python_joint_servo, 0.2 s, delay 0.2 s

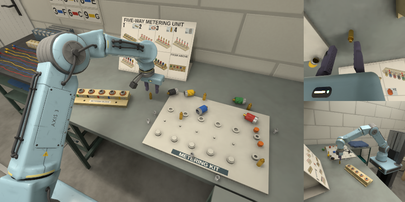R joints -14 47 -27 78 3 70 -36, 667 -11 67, 1 0 -100, 0 100 0, 40. Torso joints 446. Base. Camera 118 -313 599, 63 33 -70, 42 -91 -5
arm.servo_j([-0.243, 0.818, -0.465, 1.366, 0.055, 1.218, -0.622])
arm.gripper.move(0.040)
torso.move(0.446)
base.move(0.000, 0.000, 0.000)

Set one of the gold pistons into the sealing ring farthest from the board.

arm.servo_j([-0.238, 0.854, -0.451, 1.383, 0.084, 1.163, -0.610])
arm.gripper.move(0.018)
